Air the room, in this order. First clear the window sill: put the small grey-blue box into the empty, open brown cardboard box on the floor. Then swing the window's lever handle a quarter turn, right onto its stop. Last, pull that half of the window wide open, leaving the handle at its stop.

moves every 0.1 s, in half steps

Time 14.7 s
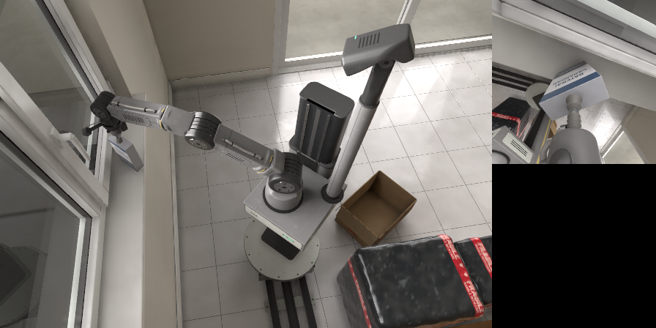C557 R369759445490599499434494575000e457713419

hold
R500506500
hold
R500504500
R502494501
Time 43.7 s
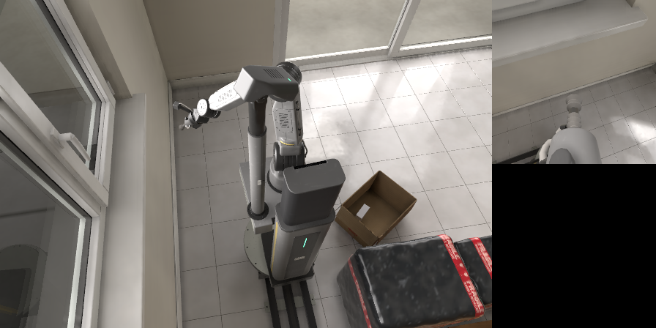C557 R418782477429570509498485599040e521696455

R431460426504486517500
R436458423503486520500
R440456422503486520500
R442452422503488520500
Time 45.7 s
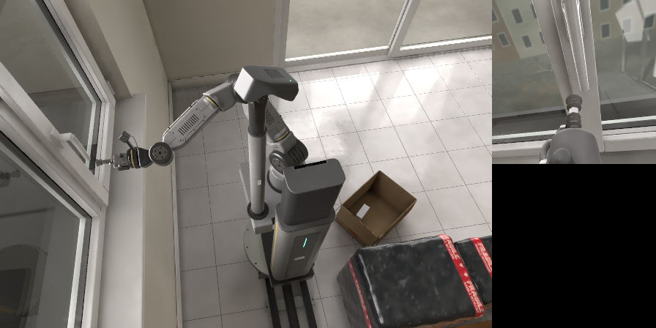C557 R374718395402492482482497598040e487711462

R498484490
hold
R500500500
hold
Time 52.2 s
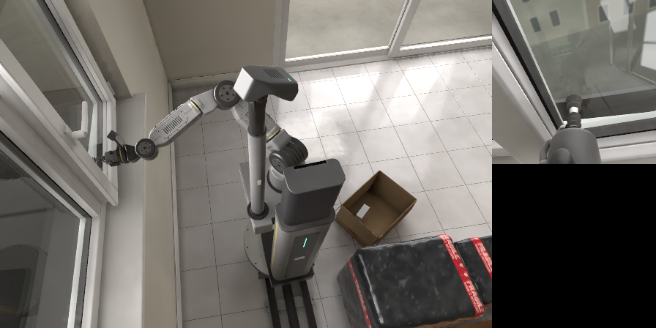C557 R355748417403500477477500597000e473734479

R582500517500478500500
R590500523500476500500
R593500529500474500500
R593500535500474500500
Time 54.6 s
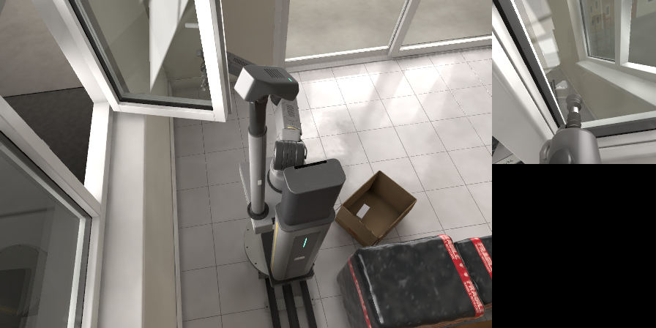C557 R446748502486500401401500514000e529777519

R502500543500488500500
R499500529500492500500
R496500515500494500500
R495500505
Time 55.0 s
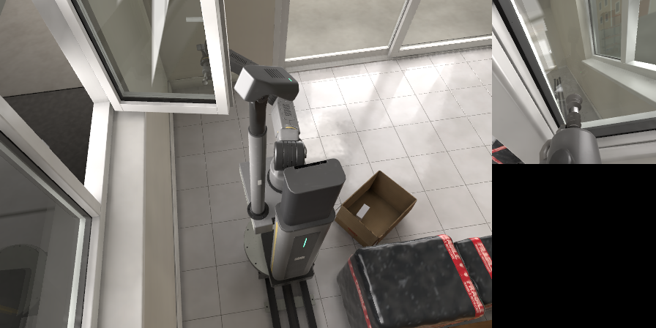C557 R448748509493500400400500507000e524776519

hold
hold
R494500499500500500530
hold
hold
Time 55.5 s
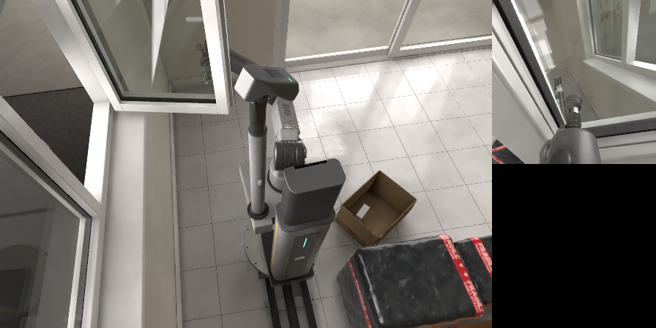C557 R448748509493500400400500507000e524776519

hold
hold
hold
R499500506498502500500
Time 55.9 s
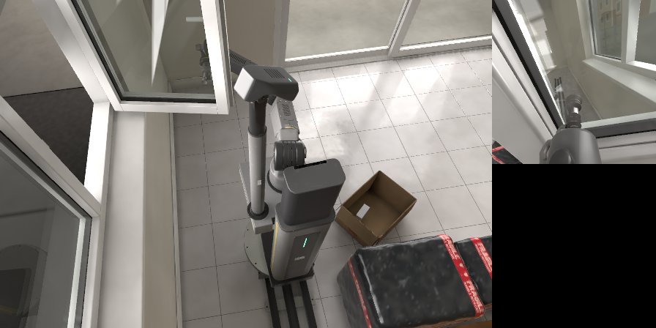C557 R447748509493500400400500507040e524776519

R500500516498504500500
R503500530500510500500
R505500544502518500500
R505500556500524500500
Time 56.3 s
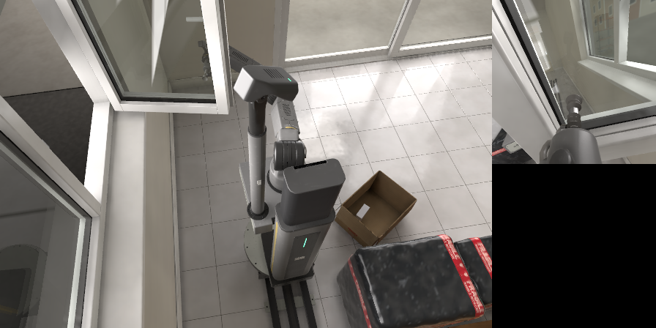C557 R448748515485500401401499515040e525775519

R504500567500530500500
R504498575500534500500
R506498577500534500500
R503500565500532500500
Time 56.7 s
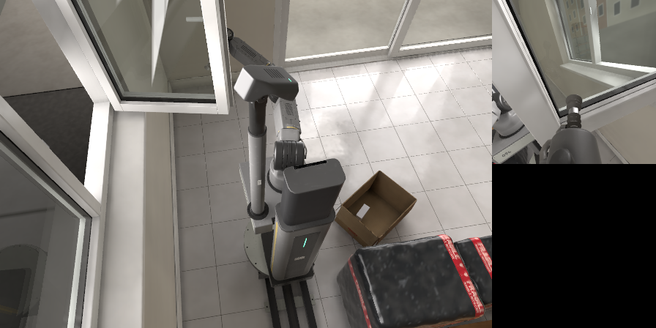C557 R449748531462500408408499538040e528772519

R504500549500524500500e510502500
R502500533500514500500
R499502513500506500500
R500500502
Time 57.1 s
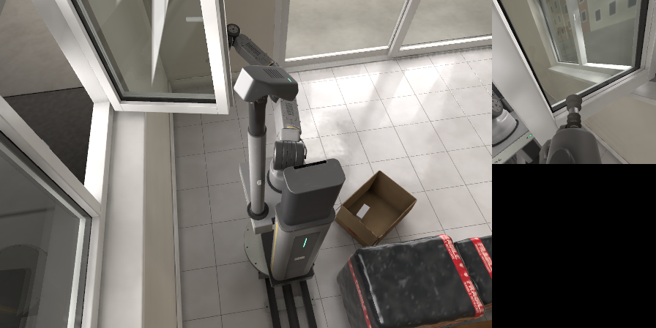C557 R449748539451500413413499549040e529772519

hold
hold
hold
hold
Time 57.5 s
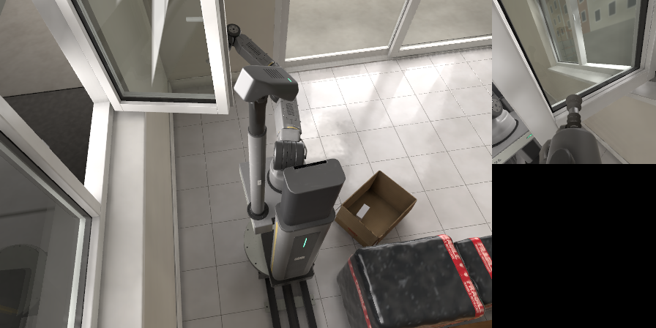C557 R449748539450500413413499550040e529772519

hold
hold
hold
hold
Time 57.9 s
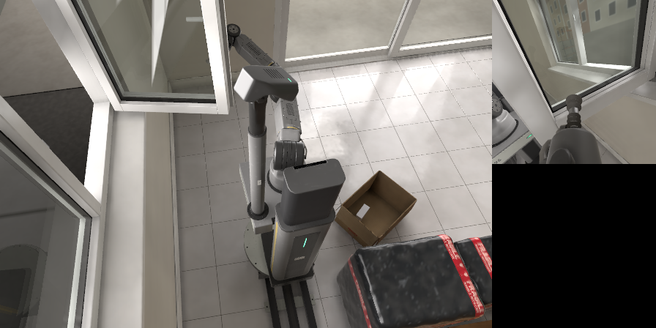C557 R449748539450500413413499550040e529772519

done
